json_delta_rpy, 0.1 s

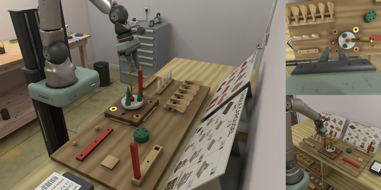R 459 55 1042, 31 3 -95, -1 -100 -3, 29. Base. Camera 903 -687 1381, -42 77 -48, 88 48 -1

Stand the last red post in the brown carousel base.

{"arm": {"position": {"x": -5.1, "y": -2.3, "z": 9.6}}}
